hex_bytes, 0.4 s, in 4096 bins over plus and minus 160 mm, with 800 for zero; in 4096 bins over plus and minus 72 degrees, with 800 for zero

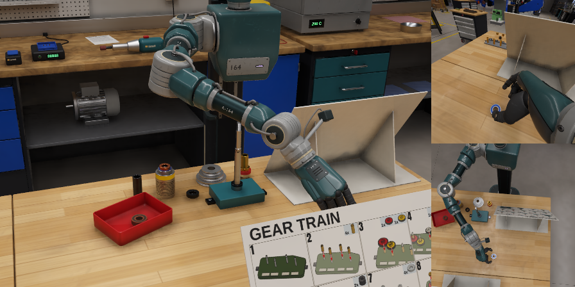R 293 603 1002, 46 87 19, 39 -1 -92, 38, tips 15 10 124, 15 83 125, 7 43 74, -10 40 66, -22 39 59. Base. Camera 1583, 1 41 91, 100 -1 0

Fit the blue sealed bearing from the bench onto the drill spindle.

6CD7F9B108008008009B4800800800800800800800800800800800800800800800800800800
